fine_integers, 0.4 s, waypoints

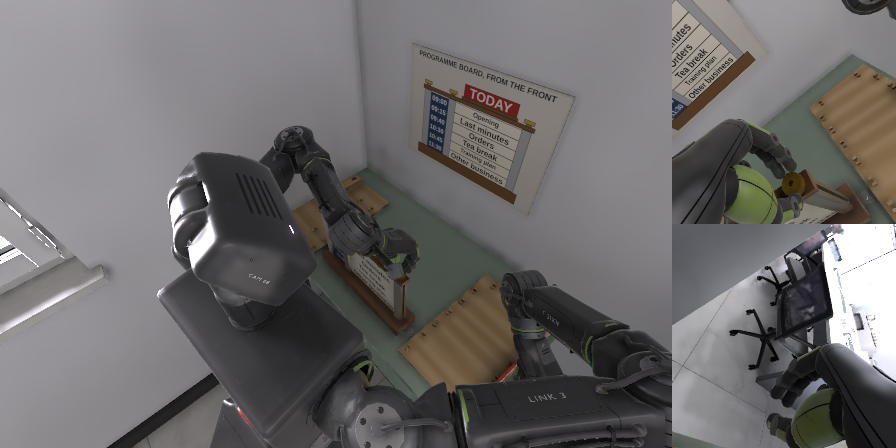R 334 -331 139, -38 5 -92, -32 -95 8, 13, tips 15 33 124, 24 61 125, 6 60 125, -10 40 66, -21 39 60. L 343 -8 257, 0 -1 -100, -98 18 0, 22, tips 15 -28 124, 24 -65 125, 7 -66 125, -10 -40 66, -21 -39 59. Base. Camera -33 -295 939, 41 54 -73, 70 -70 -12
33392,-33067,13923,30193,-5156,-6094,1273,1510,3292,12414,2376,6088,12512,618,6043,12549,-978,4007,6625,-2147,3919,6001,34291,-776,25662,20038,-24100,60,2221,1526,-2828,12436,2421,-6518,12537,667,-6579,12535,-965,-4046,6555,-2135,-3879,5916,0,0,0

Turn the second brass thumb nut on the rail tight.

33380,-33139,13912,30208,-5156,-6098,1276,1520,3264,12421,2370,6148,12546,617,6060,12557,-983,4016,6576,-2130,3921,6011,34317,-970,24964,25048,-19047,-82,494,1563,-3560,12233,2311,-6227,12423,569,-6225,12439,-966,-4054,6327,-2034,-3889,5677,-10,-21,1
